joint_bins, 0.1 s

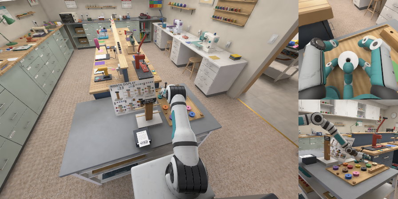R joints 17 70 67 23 -14 126, 872 -271 30, 76 -33 -56, -65 -35 -67, 57, tips 0 -53 147, 50 -17 147, 21 28 148, 12 -17 94, -33 -11 148. Torso joints 675. Base. Camera 22 163 844, 67 -20 -71, -28 -96 0

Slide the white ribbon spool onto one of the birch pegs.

128 127 129 129 128 127 67 128 128 128 128 128 128 128 128 128 128 128 128 128 128 128 128 128 128 128
